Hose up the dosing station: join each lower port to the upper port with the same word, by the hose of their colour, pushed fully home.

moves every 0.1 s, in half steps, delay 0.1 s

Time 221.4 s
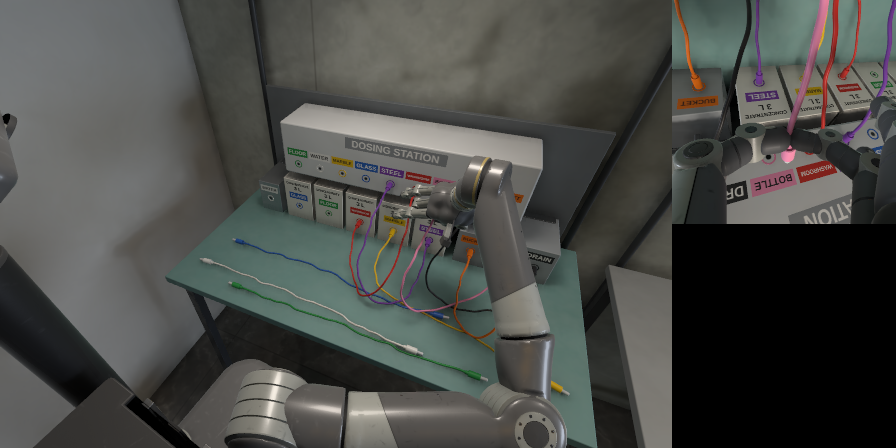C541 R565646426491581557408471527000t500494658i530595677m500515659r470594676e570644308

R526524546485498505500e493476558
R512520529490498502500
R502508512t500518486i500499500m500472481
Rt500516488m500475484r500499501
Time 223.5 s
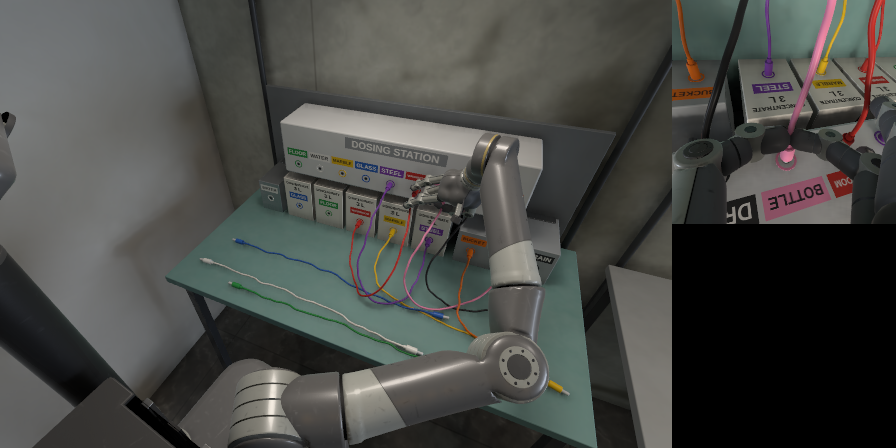C541 R571650440488586550409471529000t500494659i530594676m500515659r470594677e568640320

R497498512t500512492m500482490
R502498510t500514490m500479488
R504500506t500516488m500476485
Rt500517487m500474483
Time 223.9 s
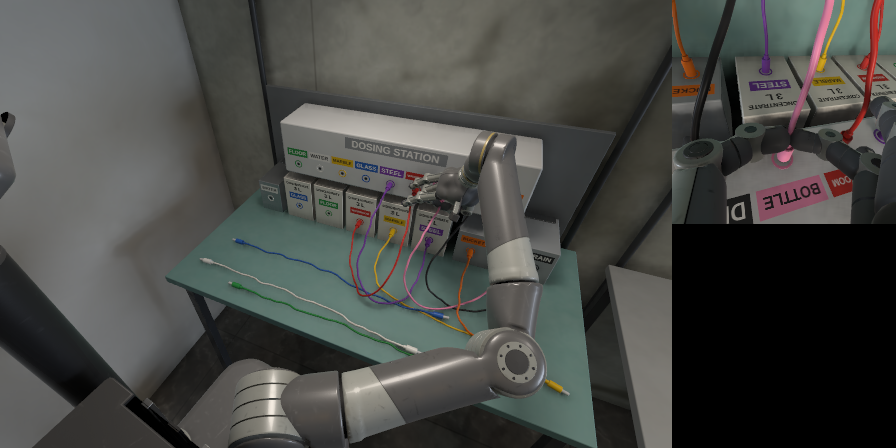C541 R570650441489586550409471529000t500494658i530594676m500515659r470594677e568639322

Rt500519485m500471480
Rt500520484m500470479
hold
R502502512
R505502519e496504520
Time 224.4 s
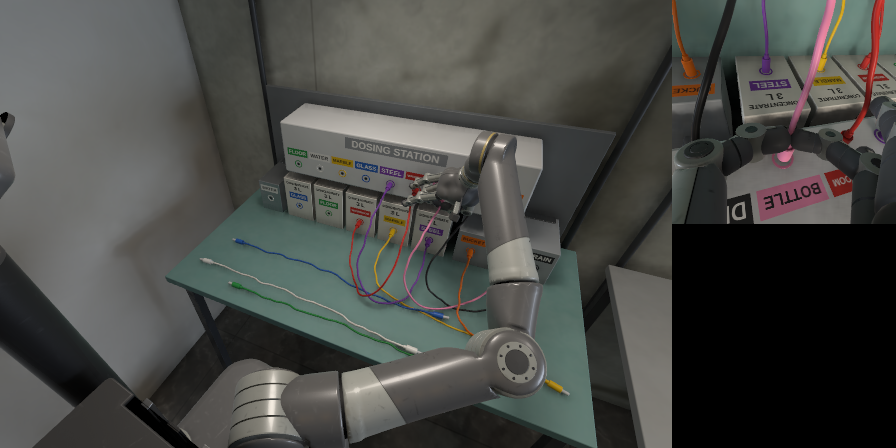C541 R571650442489586550409471529000t500494658i530594676m500515659r470594677e567639322

R507502525
R511506531
R513506536
R511506537
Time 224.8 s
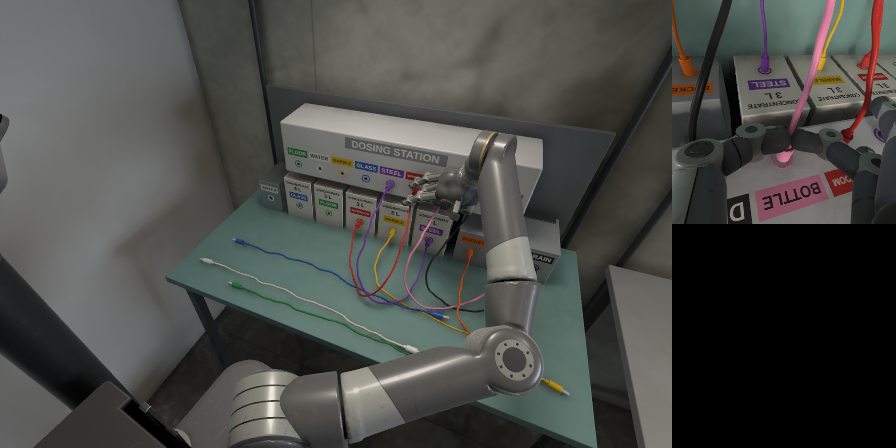C541 R571650443488586550409471529000t500494658i530594676m500515659r470594677e567640324

R507502531t500518487m500472482r500501499
Rt500516489i500502499m500475485r500502499
Rt500514491i500504498m500478488r500504498
R506502533t500512492i500506497m500481490r500506497
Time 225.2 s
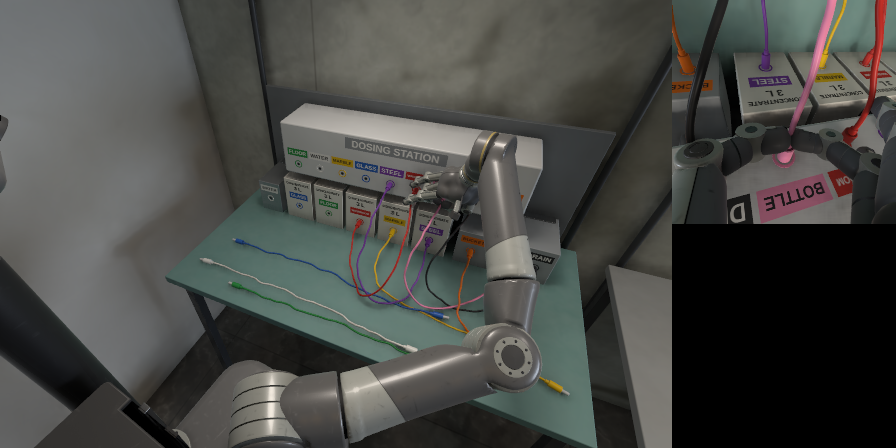C541 R571651444488586550409470529000t500494658i530595676m500515659r470595676e567640325

Rt500510494i500507496m500485493r500508496
R505504530t500508495i500508496m500488495r500509496
R504502521t500506497i500509495m500492497r500509495
R502502512t500504498i500509495m500496499r500508495
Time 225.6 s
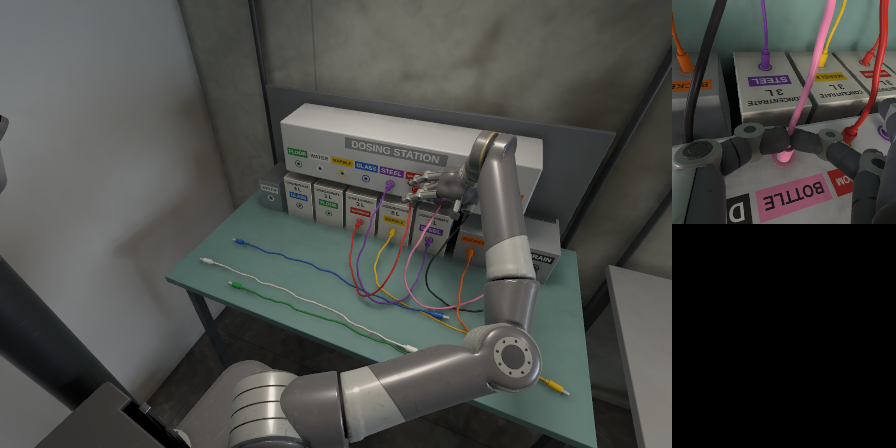C541 R571650444488585551409470529000t500493658i530604672m500515659r470605671e567640324

R501502503i500509495m500495499r500508495
R500500496t500505498i500507496m500494499r500507496
R499502497t500506497m500493498
R500502500i500504496m500492497
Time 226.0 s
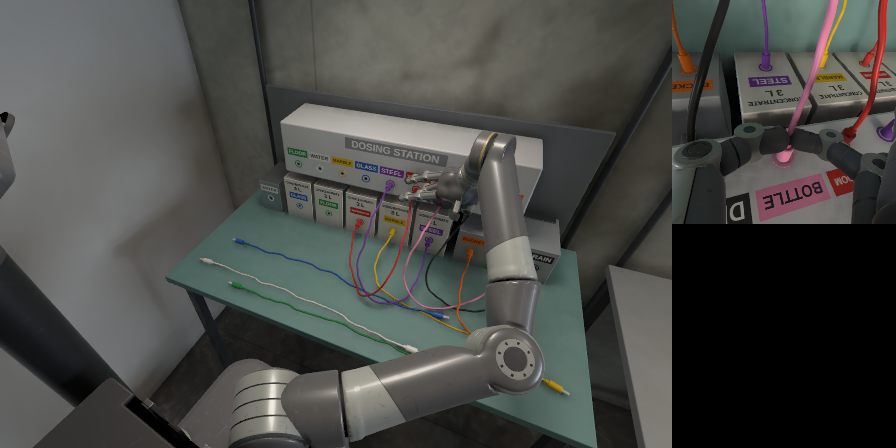C541 R571650443489585551409471529000t500493658i530615666m500515659r470614666e567639323

Rr500502498
Rt500507496m500491496
Ri500505496
R501502503t500501497i500509493m500494497r500504497
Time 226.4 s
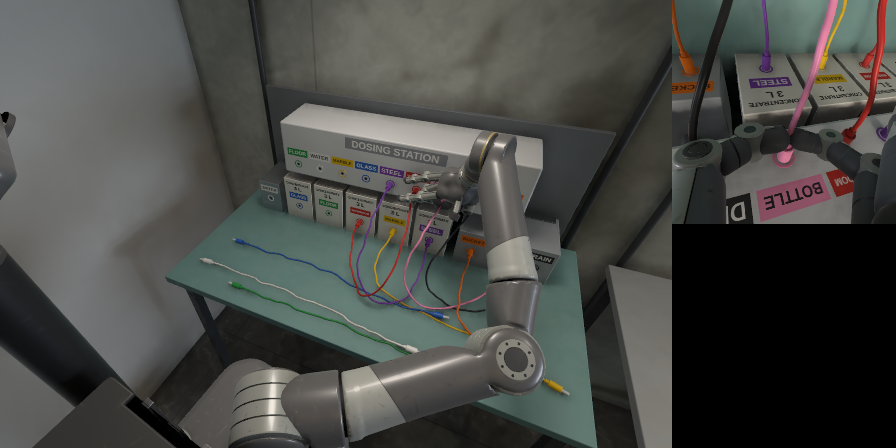C541 R571650443489586550409471529000t500493658i530613666m500516659r470616664e567639322

R502500505t500491499i500508494m500500499r500506495
R500500506t500485500i500509493m500504501r500507494
R500498504t500485500m500506501r500506495e499504508
R500482500i500504496m500506501
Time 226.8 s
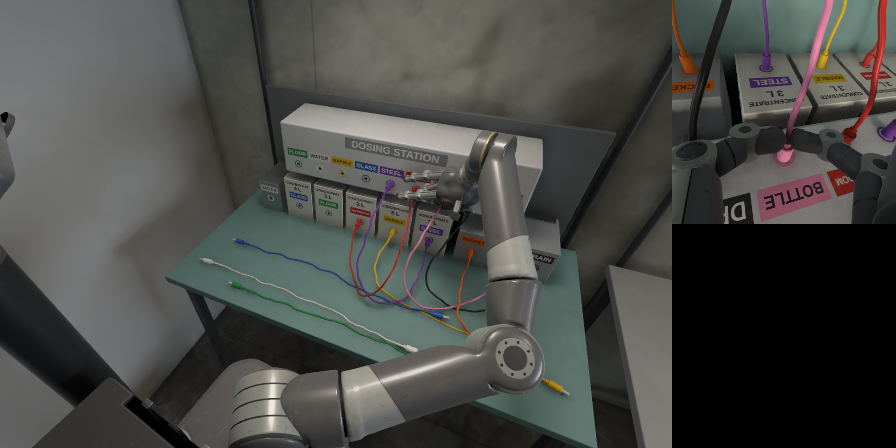C541 R571650443489586550409471529009t500484658i530622659m500517659r470622659e567639323

R495462496t500493500i500502498m500503501
R478448495499494497500i500503498
R458450498497484497500t500499500i500504496e490462513
R433460500496476494500t500501500i500502498m500499500e489466521
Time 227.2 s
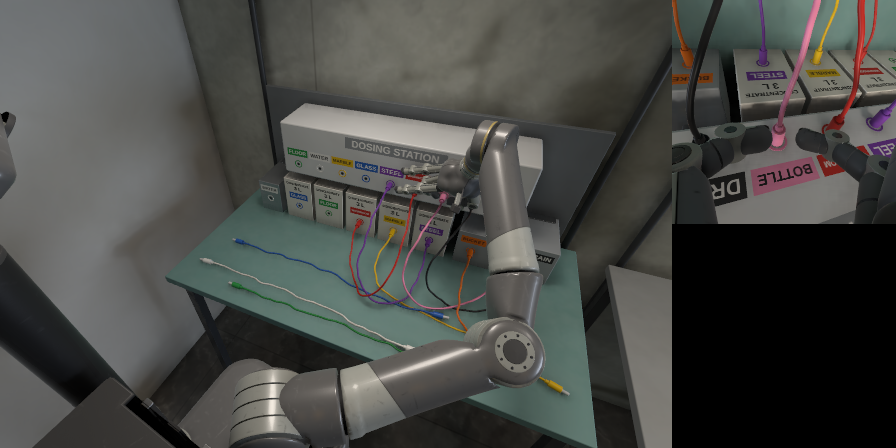C541 R568642443488586549408472526022t500476657i530623658m500521660r470625657e566632325

R412472502497472492500e489472521
R398482505497470492500e489482526
R395492508496470494500
R395500508498470495500
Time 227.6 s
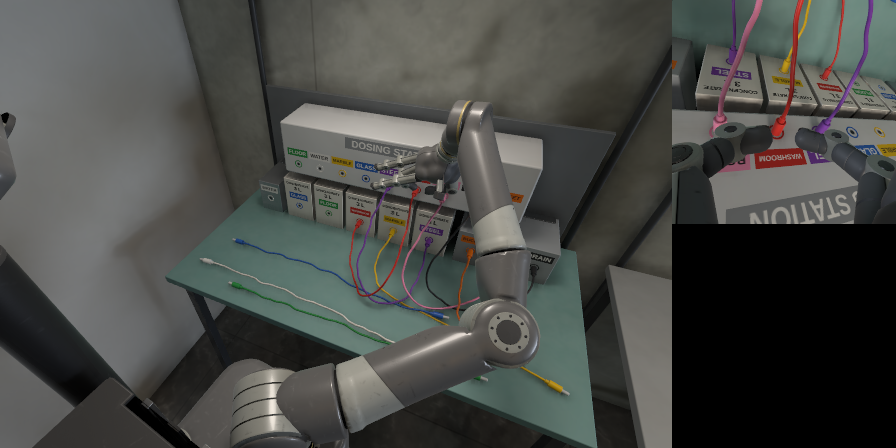C541 R548636444483588544403478506020t500477657i530625657m500521660r470625657e563627331

R395504508498470495500e488496530
R393508507498470495500e486500540
R396514511498470495500e484504543
R396520511500470496500e483506545
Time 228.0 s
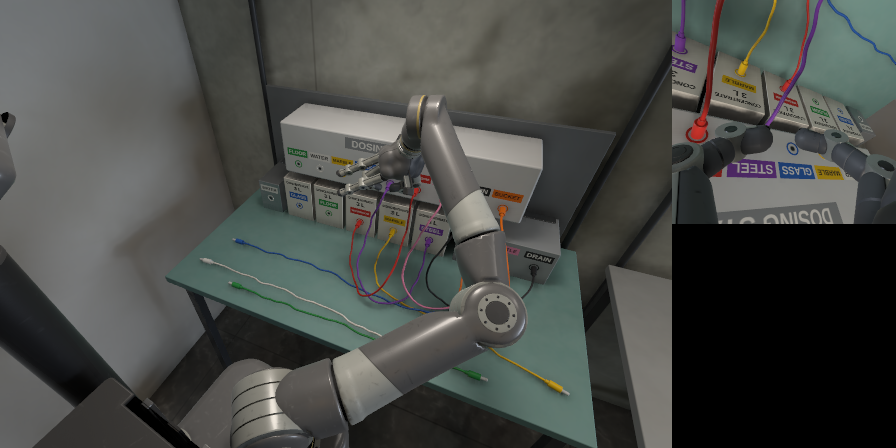C541 R527637445478590538402482487020t500477657i530625657m500521660r470625657e561626336

R397524513500472496500e481508546
R399530514500472496500e478508547
R399534514499472497500e477514549
R401536515499472497500e474516552
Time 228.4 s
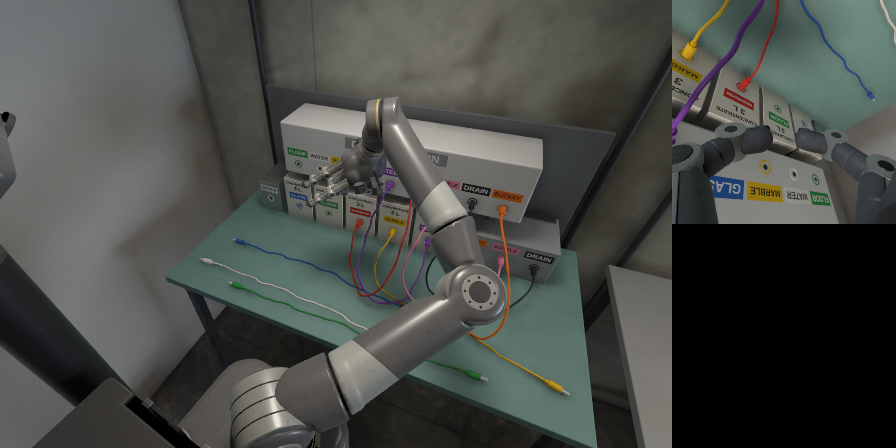C541 R501644449474591532408487463020t500477657i530625657m500521660r470625657e555628350

R402540516501474498500e471516553
R402542516502474496500e470520550
R404544516502472496500e464518554
R404546516501472498500e459516557
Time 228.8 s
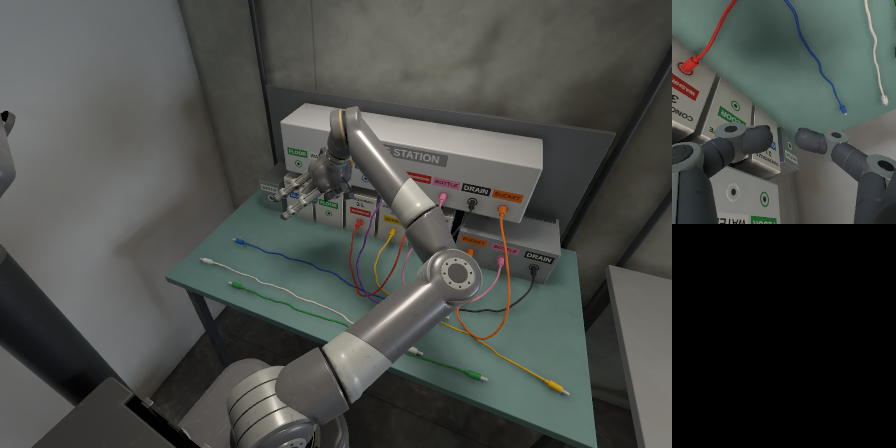C541 R482652452471592527416489447020t500477657i530625657m500521660r470625657e550630359

R406546517501474498500e458520554
R407548515501474498500e454518554
R407548515502474496500e453520550
R408550518502474496500e449524550
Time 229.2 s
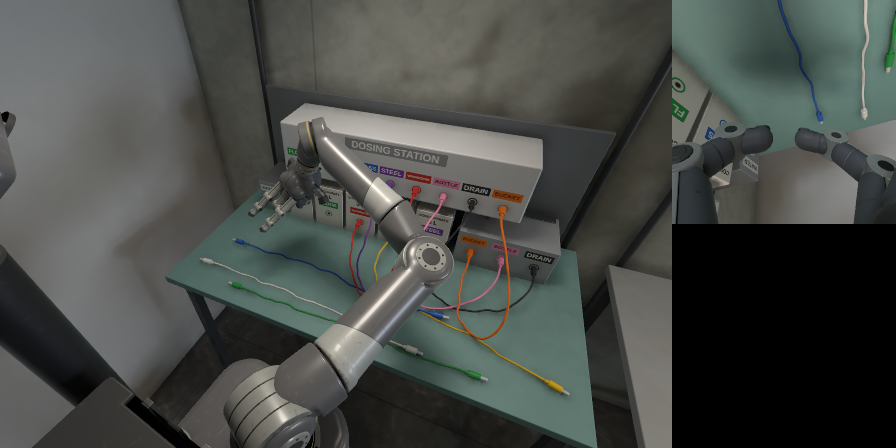C541 R458664456469593519430491429020t500477657i530625657m500521660r470625657e538635374

R408552518501474498500e445522549
R408554518503474499500e445522544
R411554517503476499500e440524544
R411554517503476497500e437522541
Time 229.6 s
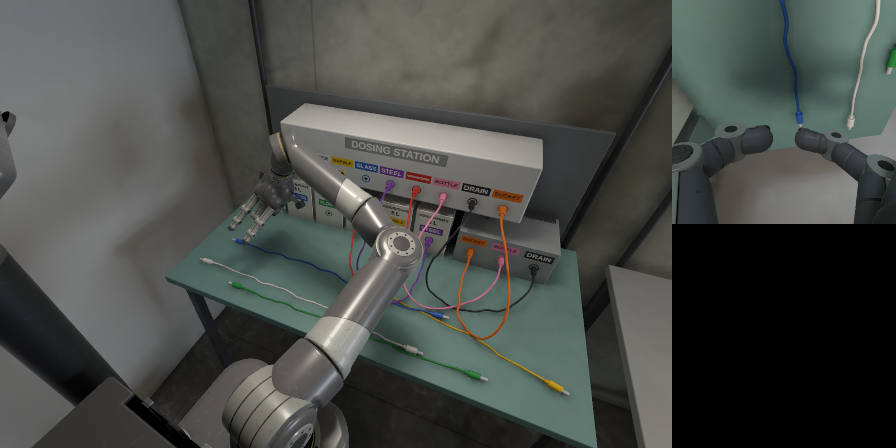C541 R440674460467594514444493417020t500477657i530625657m500521660r470625657e528638382

R412558518503476497500e431522541
R424560516503478499500e441526532
R439562511503482499500e453530524
R463556506503488499500e470532514
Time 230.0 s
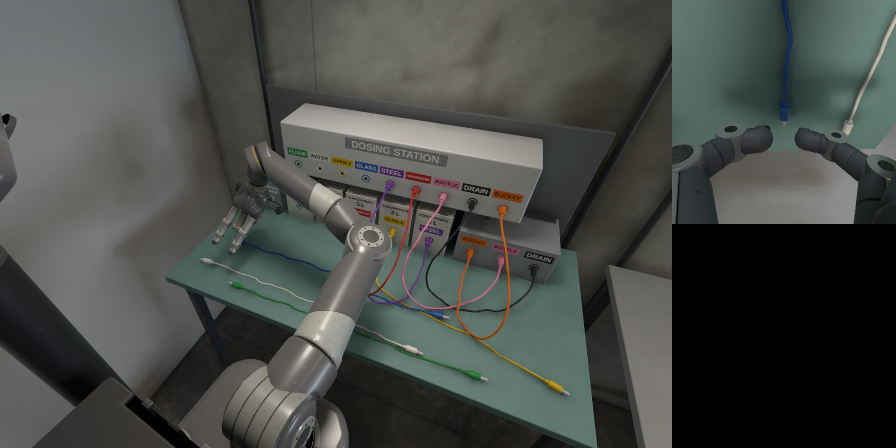C541 R420689464467594508462495408020t500477657i530625657m500521660r470625657e511645393

R483544504
R497522501
hold
hold
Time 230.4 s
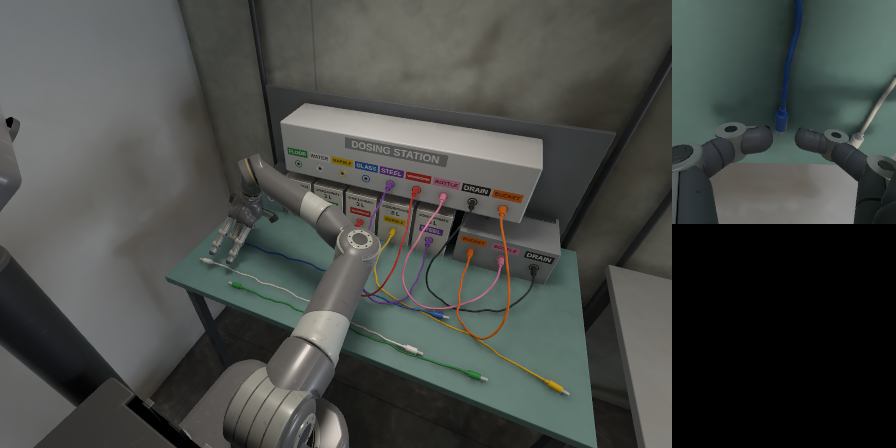C541 R416697465468594508465496406020t500477657i530625657m500521660r470625657e510648393

hold
R502516501500498500500
R504532500
R505542498499498502500
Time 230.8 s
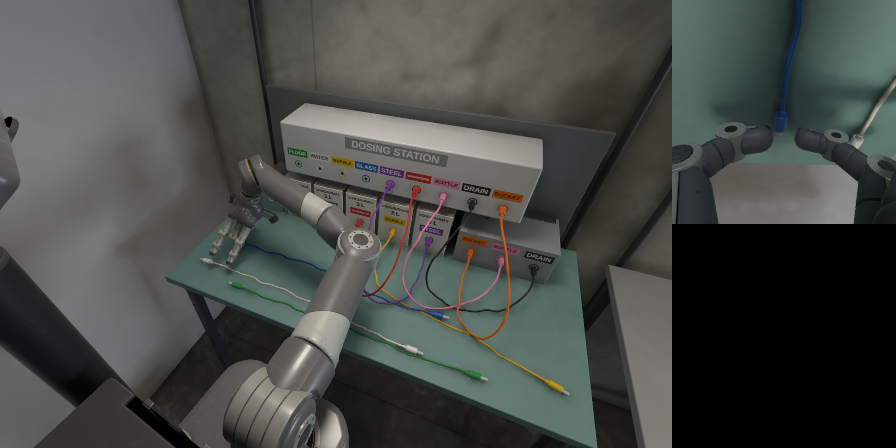C541 R416699465468594508466496406020t500477657i530625657m500521660r470625657e510650393

R505540498499498502500e505530498
R503532499500498500500
R500522500
R501512498
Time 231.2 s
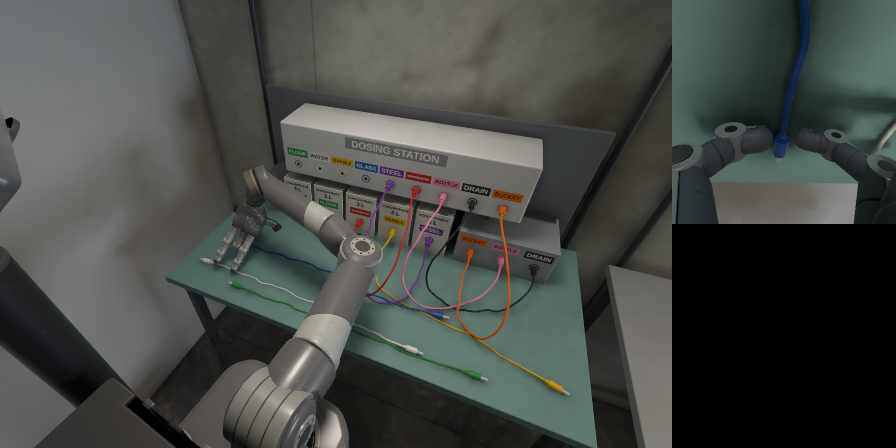C541 R417707465467594507467495406020t500477657i530625656m500521660r470625657e511654393

hold
hold
Rt500500501i500498502
Rt500503501m500496500
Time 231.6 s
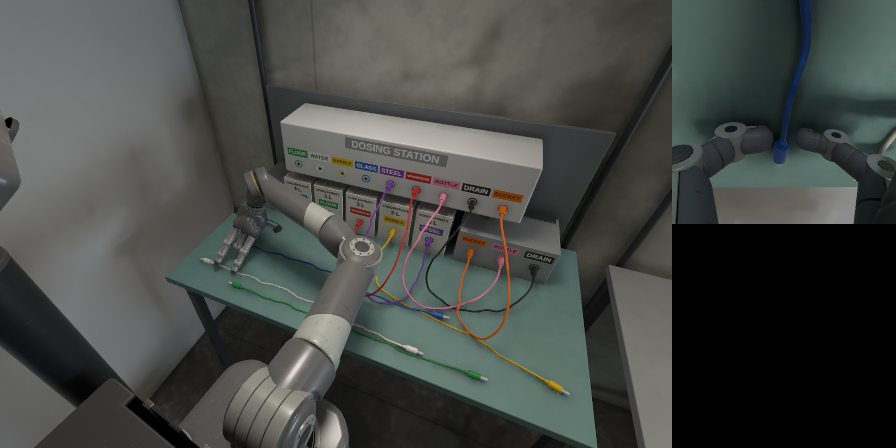C541 R417707465467594506467494406020t500477657i530626655m500521660r470625657e511654393

Rt500504501m500495500
Rt500504500m500495500
Rt500504500m500495500
Rt500503500m500495500
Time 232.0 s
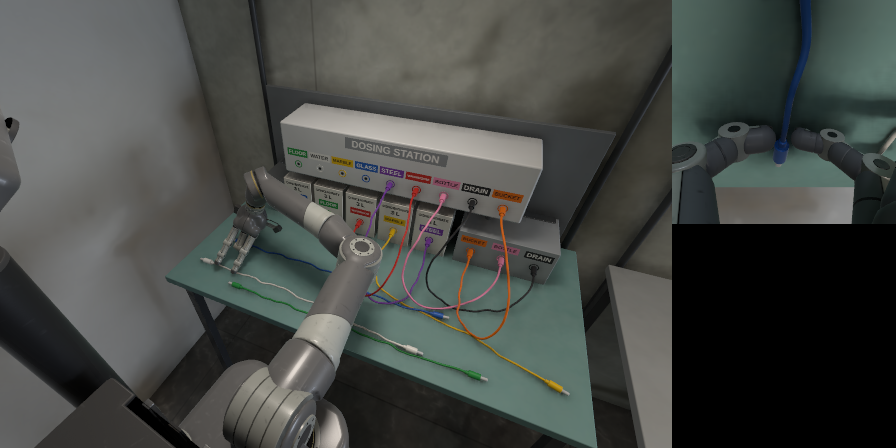C541 R417707465467594506467494406012t500481658i530626655m500516660r470625657e511654393

Rt500503500m500495500
Rt500503500m500495500
Rt500504500i500498501m500495500
Rt500504500m500495500
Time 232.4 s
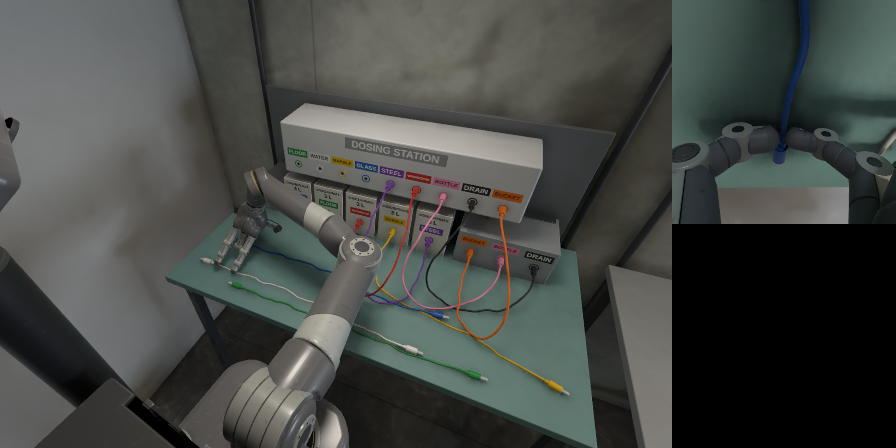C541 R417707465467594506467494406003t500484658i530626655m500510660r470625657e511654393

Rt500504500m500494499
Rt500502500m500497499
Rt500507496i500497503m500487492r500498502
Rt500515491i500495505m500476483r500494505
